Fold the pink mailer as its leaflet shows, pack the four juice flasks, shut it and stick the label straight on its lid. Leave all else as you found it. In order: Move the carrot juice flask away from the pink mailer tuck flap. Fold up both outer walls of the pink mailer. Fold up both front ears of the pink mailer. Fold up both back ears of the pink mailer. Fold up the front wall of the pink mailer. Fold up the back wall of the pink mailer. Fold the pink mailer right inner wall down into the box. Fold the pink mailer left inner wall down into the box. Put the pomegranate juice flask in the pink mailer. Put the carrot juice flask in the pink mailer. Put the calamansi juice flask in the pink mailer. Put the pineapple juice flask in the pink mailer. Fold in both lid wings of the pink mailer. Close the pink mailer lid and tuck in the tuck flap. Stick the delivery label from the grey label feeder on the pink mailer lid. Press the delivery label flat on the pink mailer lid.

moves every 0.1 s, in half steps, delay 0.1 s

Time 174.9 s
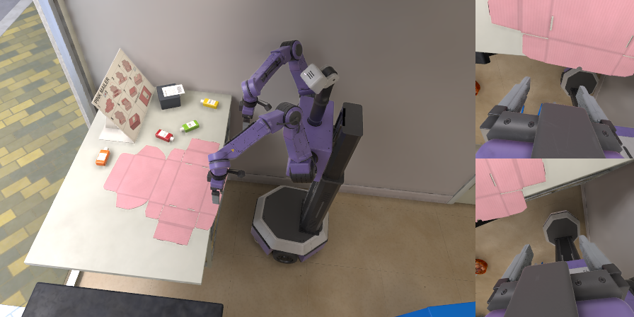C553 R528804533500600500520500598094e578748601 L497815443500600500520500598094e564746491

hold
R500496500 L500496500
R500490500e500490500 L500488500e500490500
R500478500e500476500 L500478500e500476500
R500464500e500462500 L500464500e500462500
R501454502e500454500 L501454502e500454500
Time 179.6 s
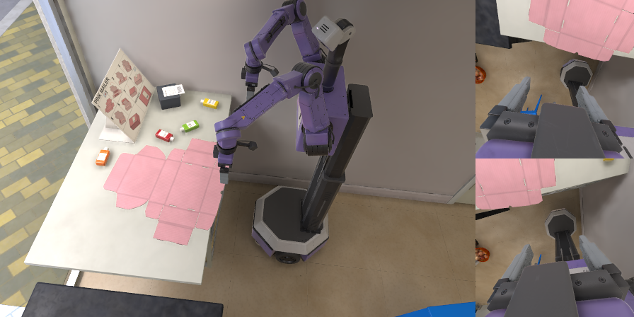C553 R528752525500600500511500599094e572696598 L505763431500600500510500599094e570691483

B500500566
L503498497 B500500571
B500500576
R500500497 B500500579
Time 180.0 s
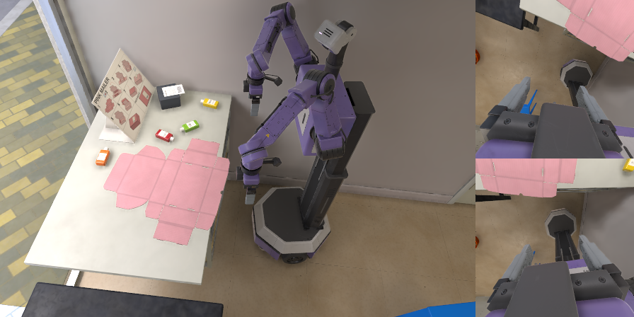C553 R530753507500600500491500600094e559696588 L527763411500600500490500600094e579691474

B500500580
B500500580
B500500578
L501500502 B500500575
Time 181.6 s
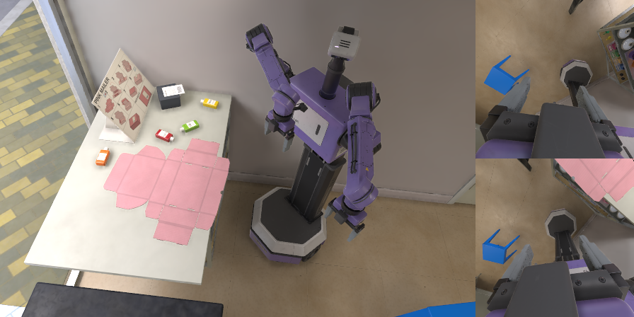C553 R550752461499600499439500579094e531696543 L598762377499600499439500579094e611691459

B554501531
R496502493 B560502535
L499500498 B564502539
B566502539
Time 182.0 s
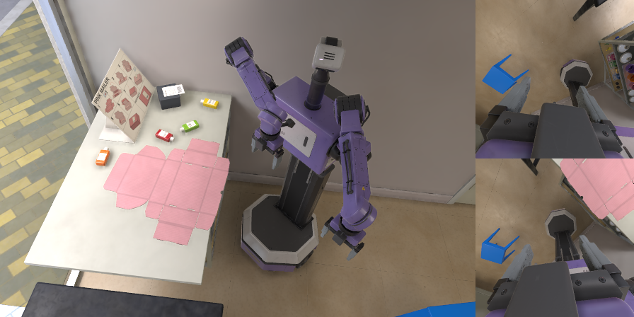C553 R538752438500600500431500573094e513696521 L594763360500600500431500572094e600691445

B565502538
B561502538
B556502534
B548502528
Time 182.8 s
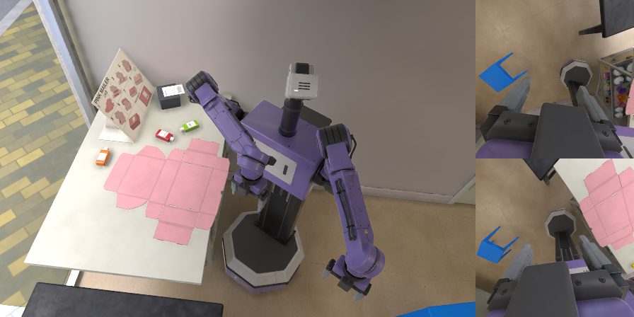C553 R522753397500600500420500560094e482696472 L591763330500600500420500559094e582691413

hold
R502498506
hold
hold
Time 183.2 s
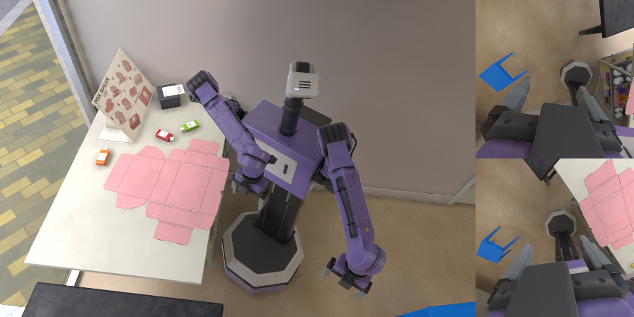C553 R523752398500600500420500559094e482696471 L592762331500600499419500559094e581691413

hold
hold
hold
hold
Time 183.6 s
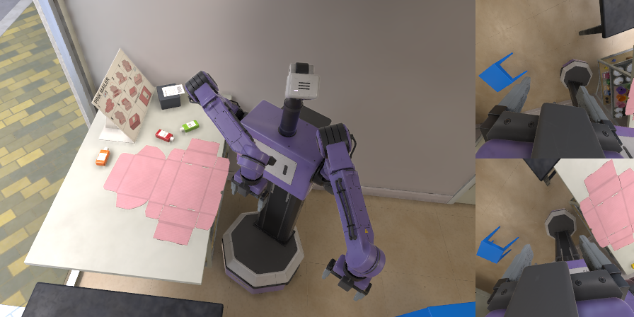C553 R522753397500600500420500559094e482696471 L592763330500600500419500559094e582691413

hold
hold
R484506508500498500500 B500500500
R464512522
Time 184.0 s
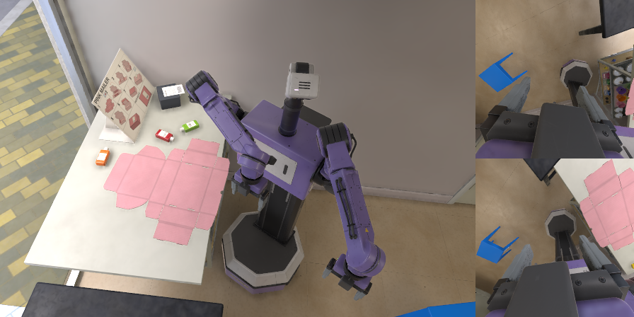C553 R523753397500600500420500559094e482696471 L592763331500600500419500559094e582691413

R432520546501494502500
R405528563504492502500e424516562
R386534576504490502500e413528574
R379538577504490502497e413536583
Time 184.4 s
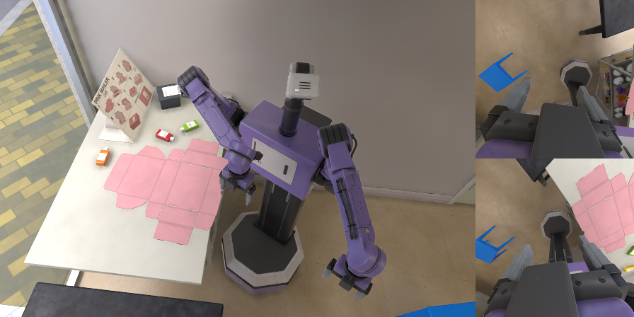C553 R510756406499600501417499556094e474697478 L592763331500600500419500559094e582691413

R379538577504490502500e419542588
R379536577504490502496e428550588
R380536578505490503500e435556590
R380538578505490503500e440564591
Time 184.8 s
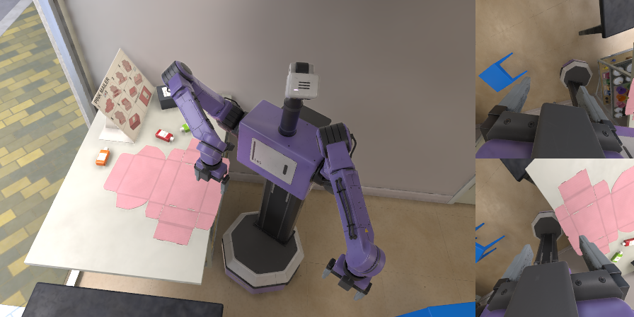C553 R489763420499600502414498551094e459705494 L592763331500600500419500559094e582691413

R379538579505490503500e447570590
R379538579505490503496e455578589
R379538579505488503500e459590586
R379536577505488503500e463604580
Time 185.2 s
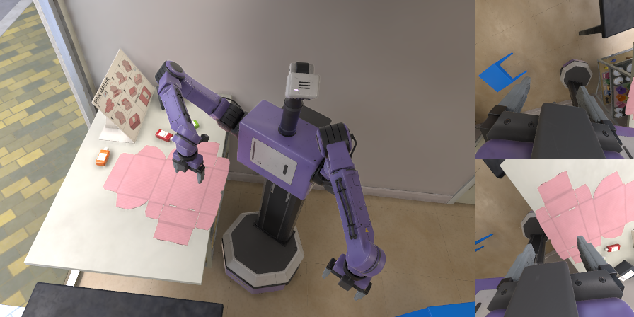C553 R467770434498600505411496545087e449717510 L592763331500600500419500559094e582691413

R379538577505490503500e472608575
R378538578505490503496
R378538578505490503500
R378538578505490503500
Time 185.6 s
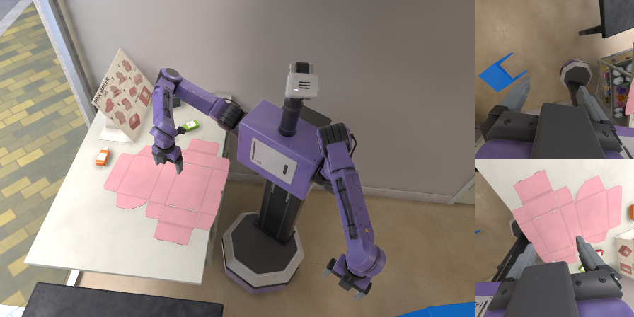C553 R443778449496600507408494538083e443741528 L592763331500600500419500559094e582691413

R379538579505490503500
R379538579505490503497
R378538578505490503500
R378538578505490503500e515556527 Le501500502
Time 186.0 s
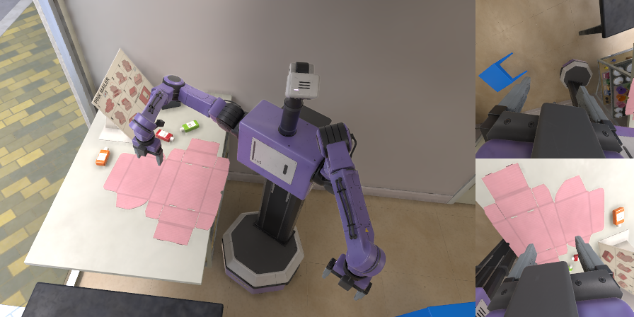C553 R425784462495600508406493533080e444753534 L592763331500600500419500559094e582691413

R379538579505490503500
R379540579505490503497
R382548577505490503500
R387560573505490503500
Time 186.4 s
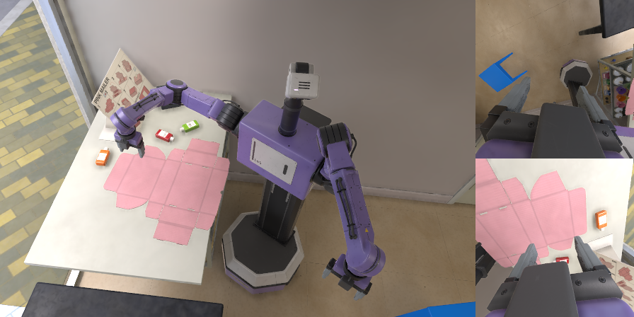C553 R403791475494599510404491526077e447762538 L592763331500600500419500559094e582691413

R392574571504490505500
R397582567504490505500
R399588566504490505500
R400590564504490505497
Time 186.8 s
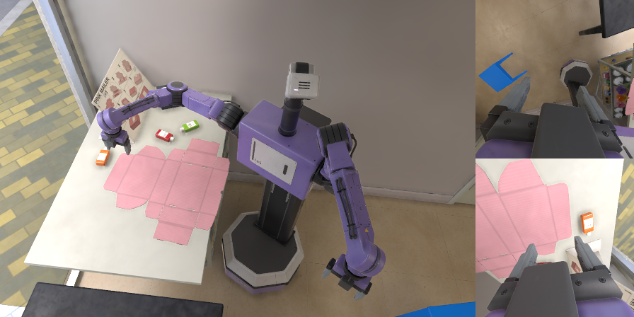C553 R385804488492599512403490520077e448766539 L592763331500600500419500559094e582691413

R400592564504488505497
R400590564504488505500
R403588565504490505500
R405580563505490506500e461442421
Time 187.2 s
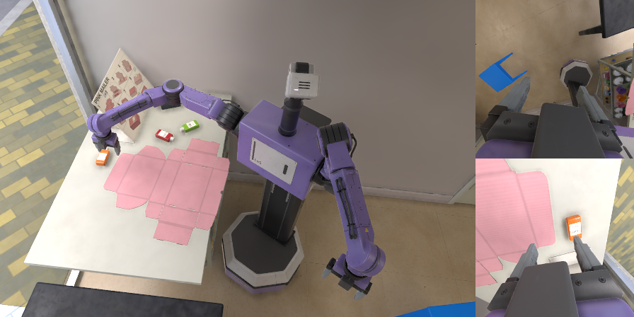C553 R368821499491599514401489513074e445760536 L592763331500600500419500559094e582691413

R423564548
R445548530502494506500
R470530514
R487518506
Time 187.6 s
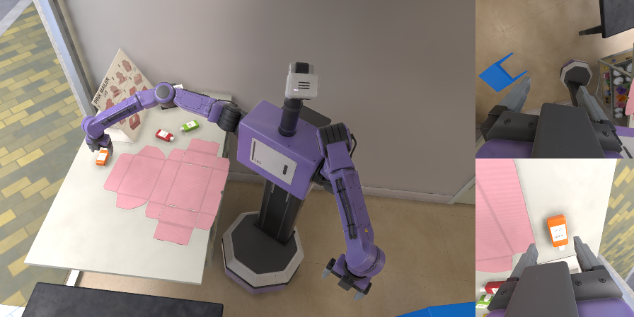C553 R356833507489598515401488509074e439753523 L591763331500600500419500559094e582691413

R496510501
R499508498
hold
hold
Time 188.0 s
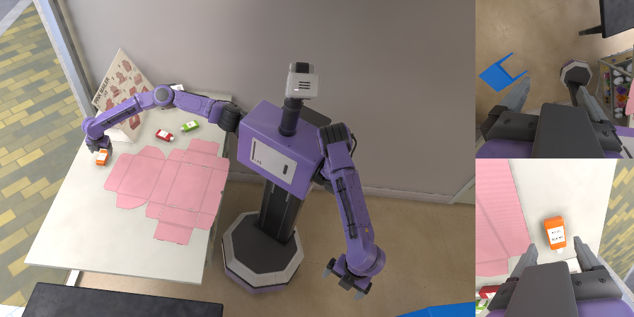C553 R355835508488598515401486509074e438754520 L592763331500600500419500559094e582691413

hold
hold
R497508500500500503500
R492518499
R489534499501500504500
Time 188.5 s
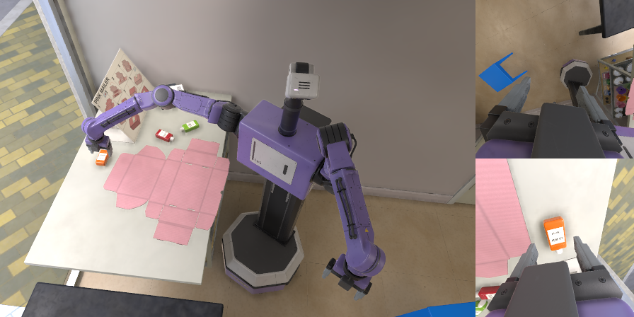C553 R355835507487598515401486509074e438754520 L592763331500600500419500559094e582691413

R487542500501500504496
R490546503
R493542504498500501494
R495534504498500501494
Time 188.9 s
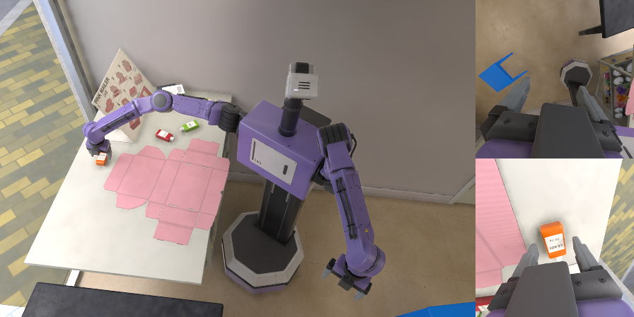C553 R353842507485598516402484509070e437756515 L592763331500600500419500559094e582691413

R497522503
R498510501
hold
hold
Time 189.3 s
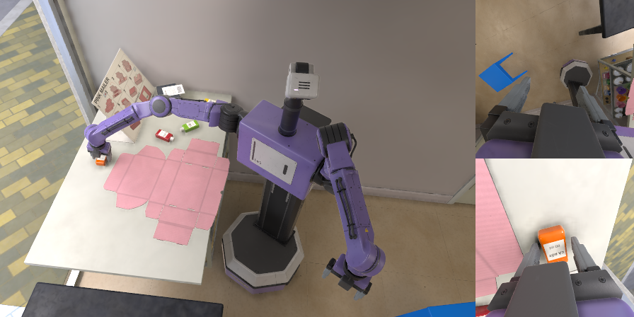C553 R352847508485598515402483509064e436759513 L592763331500600500419500559094e582691413

R500500500500500500495
hold
R500500500502500499494
hold
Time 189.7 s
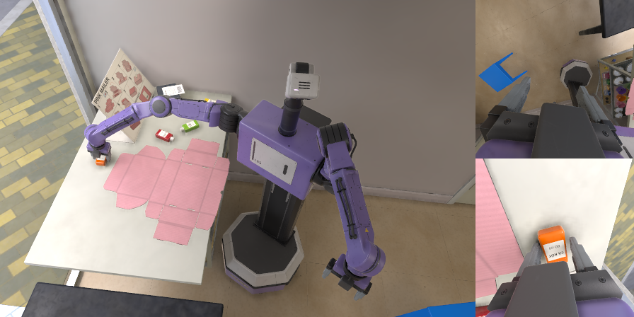C553 R352847508485598515402483509059e436759512 L592763331500600500419500559094e582691413

R502500499500498500494
hold
R500500500500500500494
hold
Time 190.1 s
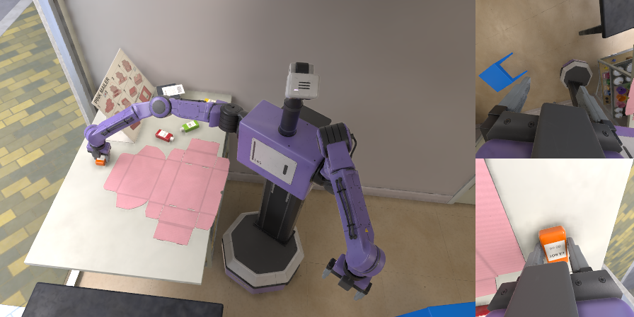C553 R352847508485598515402484508048e436759512 L592763331500600500419500559094e582691413

R500498500
R500490500
R501478502
R503454500
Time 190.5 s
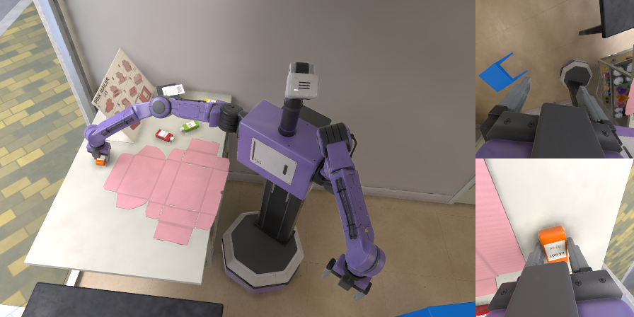C553 R352847508485598516402484508048e436759512 L592763331500600500419500559094e582691413

R503434497
R503430497
R503444497500500500500
R503468500
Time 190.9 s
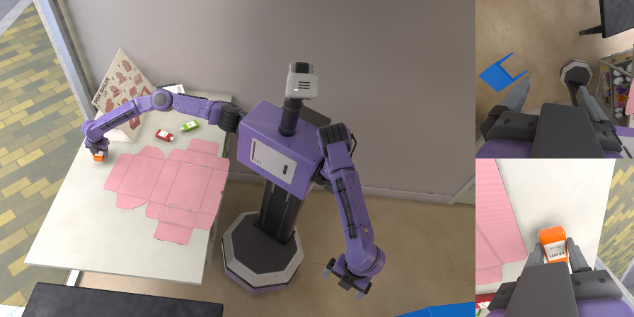C553 R352837508485598515402484508048e437754517 L592763331500600500419500559094e582691413

R502486499
hold
hold
hold
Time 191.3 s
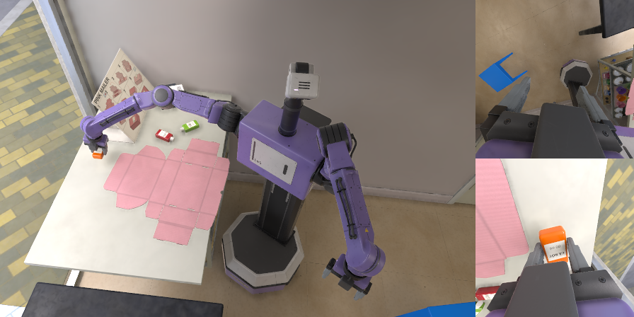C553 R352833507485598515402484508048e438753519 L592763331500600500419500559094e582691413

R508498488500502500500
R520498473500504500500
R538498448500508500500e507494521
R554496427500512500500
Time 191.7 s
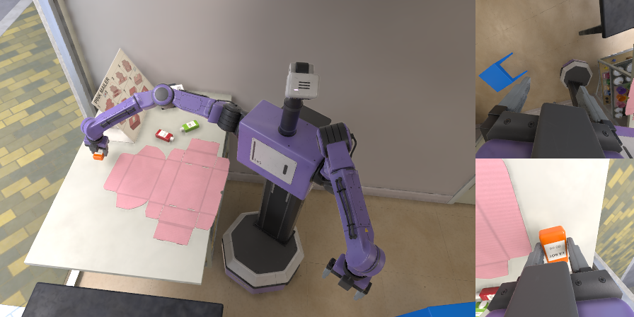C553 R354833505485598516402484510048e438752520 L592763331500600500419500559094e582691413

R564496411500516500500
R569496404500518500500
R570496403499518498500
R570496403499516498500
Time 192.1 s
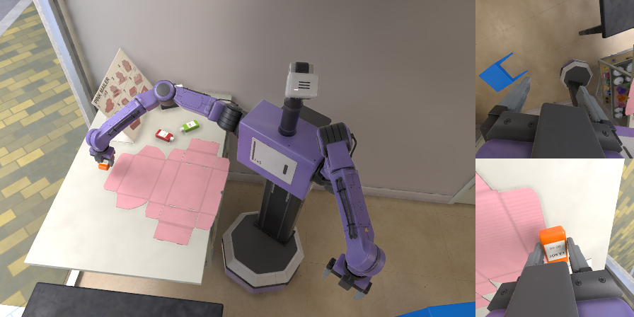C553 R365833489486598517403483519048e439750522 L592763331500600500419500559094e582691413

R569498404499516498500
R570498406500516500500e492474460
R570496406500518500500e493474454
R572496404499516498500e493478451
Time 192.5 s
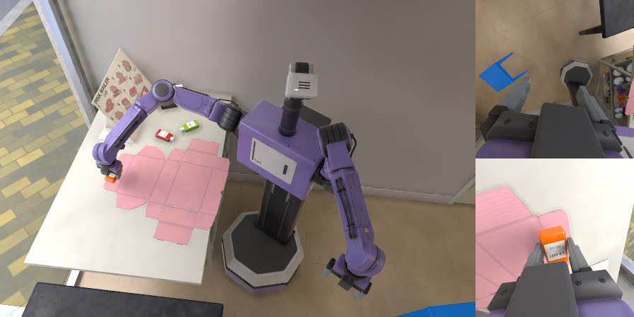C553 R377832472488598518406483529048e438745517 L592763331500600500419500559094e582691413

R569496404499516498500
R565498410499516498500
R552498428500512500500
R536498449499508498500
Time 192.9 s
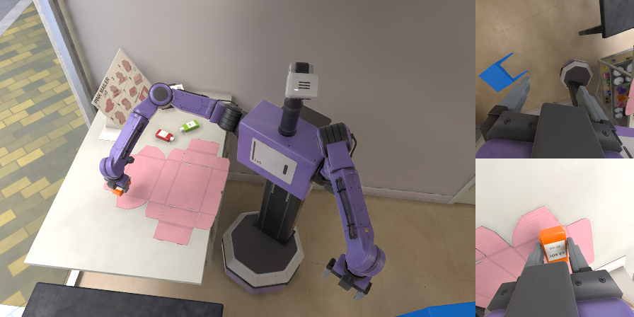C553 R389832455490598519409483539048e437740507 L592763331500600500419500559094e582691413

R518498475
R508500491
R502500499500502500500
hold
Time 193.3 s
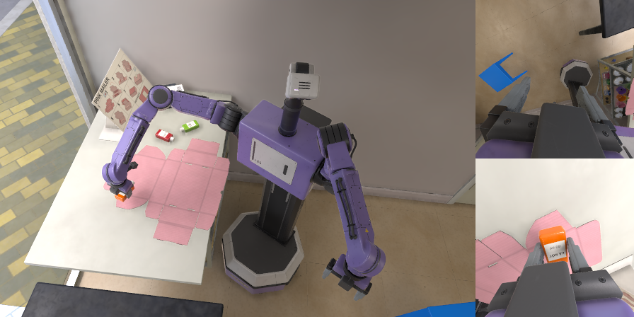C553 R393832450491598519410484541048e437738502 L592763331500600500419500559094e582691413

hold
hold
B500500494
B500500484
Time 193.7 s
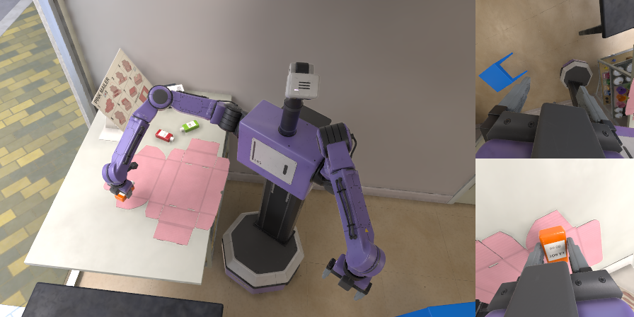C553 R393832451491598520411484542048e438738502 L591763330500600500420500560094e581691413

B500500471
R498500504 L497498503 B500500459
B500500449
R499500506 L496498501 B500500440
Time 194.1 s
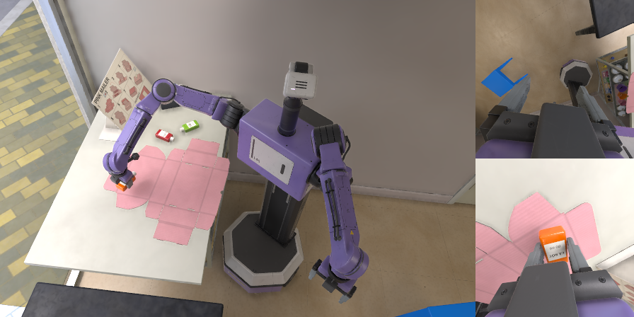C553 R391832471494598521416484552048e441738517 L575763329500600500427500568094e574691411

B500500433
B500500427
B500500424
B500500422
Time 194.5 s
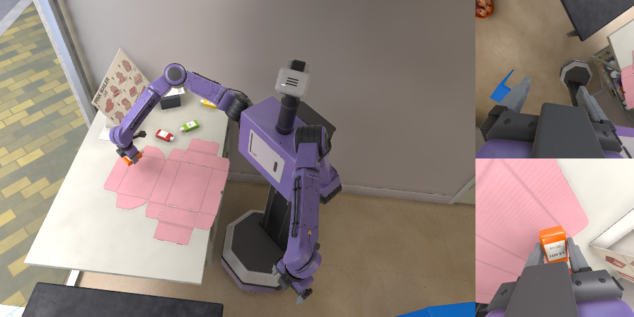C553 R393832503498598521427484566048e449738536 L547763330500600500440500580094e564691411

B500500421
R501498502 L500500500 B500500422
B500500425
B500500430
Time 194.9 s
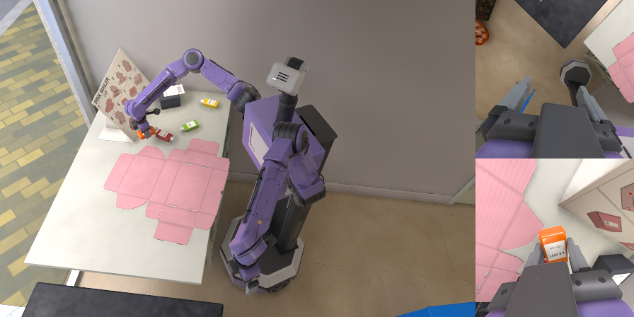C553 R404832543503598521444484581048e467738562 L514763338500600500461500592094e549691413

B500500437
B500500446
R500498497 L503500497 B500500456
R499498496 B500500467
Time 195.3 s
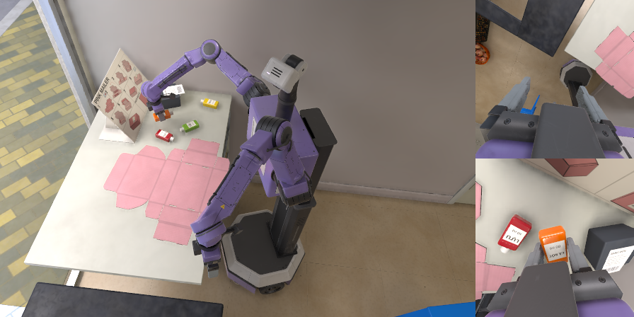C553 R419832571506598520460484590048e485738579 L490763350500600500478500598094e538691418

B500500478
L503502497 B500500490
R499498496 L503502497
hold
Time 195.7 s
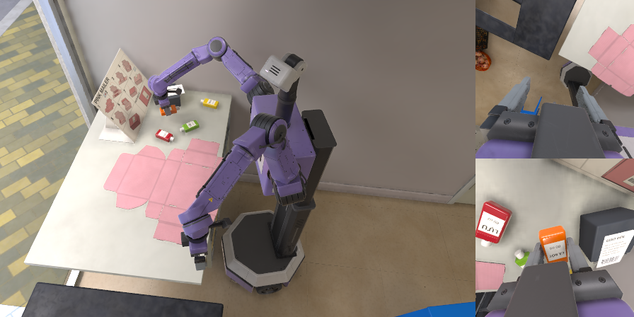C553 R425832579507598520465484592048e493738585 L484763355500600500483500599094e534691420

hold
R500500500
hold
hold
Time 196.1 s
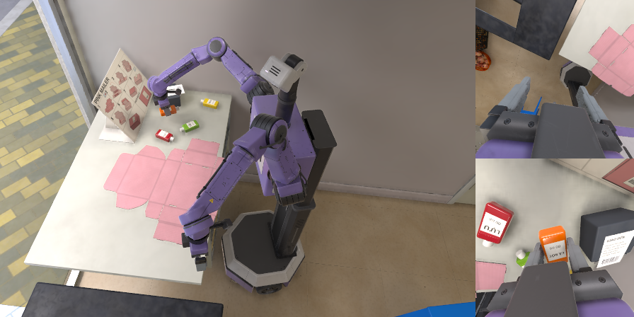C553 R424832578507598520465484592048e492738584 L484763354500600500483500599094e534691420

hold
hold
R500516497
R500534497
R499560498
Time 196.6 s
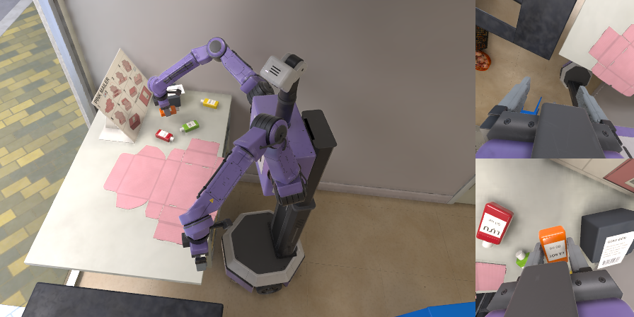C553 R424833578507598520465484592048e492738584 L484763354500600500483500599094e534691420

R499574498
R500566500
R500546500
R500524500
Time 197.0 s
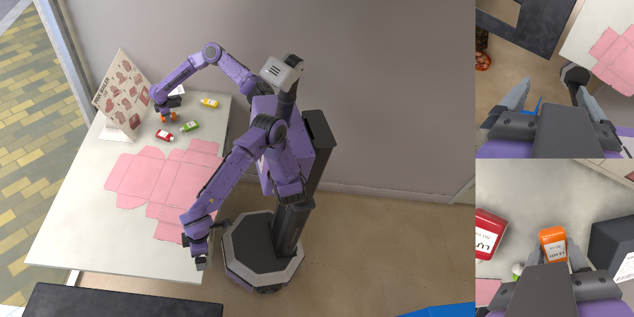C553 R424845578508598520465484592048e487743581 L484763354500600500483500599094e534691420

R502510499
hold
R500500500
hold
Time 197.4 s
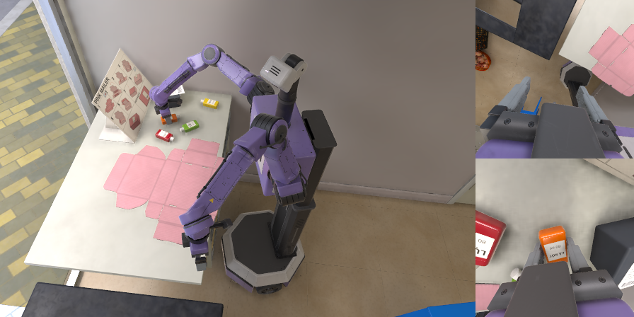C553 R424847578507598520465484592048e486744581 L484763354500600500483500599094e534691420

hold
hold
L500502500
L498514504499506496500
L496536511500516487500e488504489
